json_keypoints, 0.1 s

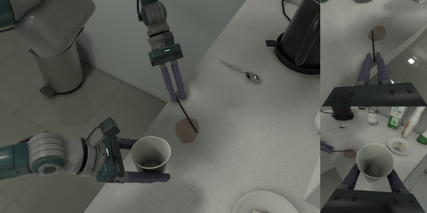R 385 -36 106, 57 61 -55, 73 -68 0, 59. L 300 202 14, 61 -43 -67, -57 -82 0, 15. Camera 553 -313 723, -31 52 -80, 85 52 1
{"right": {"points": [315.9, -109.3, 171.6, 355.6, -8.9, 106.0, 413.5, -63.2, 106.0]}, "left": {"points": [227.6, 252.9, 95.0, 290.3, 187.6, 14.4, 310.3, 216.1, 14.4]}}

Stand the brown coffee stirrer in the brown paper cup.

{"right": {"points": [316.0, -110.0, 172.1, 356.0, -9.9, 106.3, 413.4, -63.8, 106.3]}, "left": {"points": [228.2, 251.4, 91.8, 294.9, 192.9, 10.4, 306.4, 209.3, 10.4]}}
